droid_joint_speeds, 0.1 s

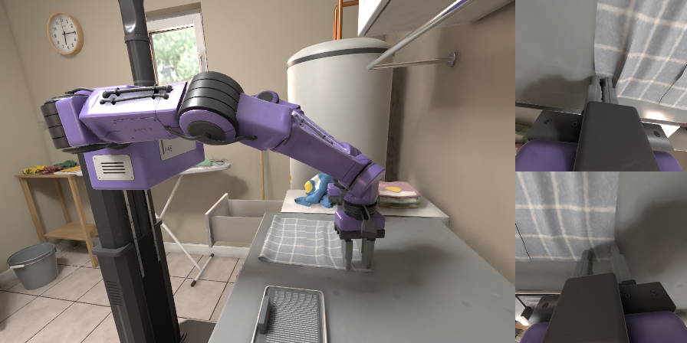R joints 96 9 47 56 -39 -71 -45, 613 -118 865, -1 -1 -100, 98 19 -1, 34. L joints 98 3 41 55 -32 -67 -36, 611 88 864, 1 0 -100, -100 2 -1, 7. Torso joints 803. Base. Camera 508 -629 1222, -22 94 -25, 98 21 -6

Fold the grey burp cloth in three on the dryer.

[-0.01, 0.00, 0.00, -0.02, 0.01, -0.01, -0.01, 0.64, -0.02, -0.01, 0.01, -0.04, 0.01, -0.02, -0.01, 0.93, 0.000, 0.000, 0.000, 0.00]
